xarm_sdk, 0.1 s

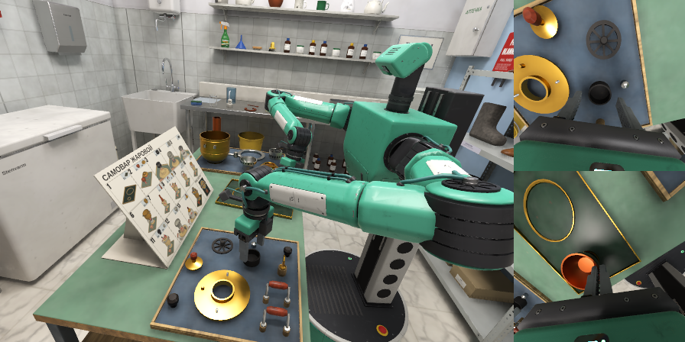R 402 3 62, 14 14 -98, -66 -73 -20, 3. L 533 356 58, 0 0 -100, -58 -81 0, 66. Base. Camera 557 852 541, -3 -90 -44, -100 0 8
right.set_servo_cartesian([402.4, 2.8, 61.6, -168.6, -0.2, -42.3])
right.set_gripper_position(24)
left.set_servo_cartesian([532.9, 355.6, 58.4, 179.9, 0.1, -35.7])
left.set_gripper_position(514)
base.move(0.0, 0.0, 0.0)

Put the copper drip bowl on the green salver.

right.set_servo_cartesian([402.5, 3.0, 59.9, -168.6, -0.2, -42.3])
right.set_gripper_position(0)
left.set_servo_cartesian([533.0, 355.7, 58.4, 179.9, 0.2, -35.7])
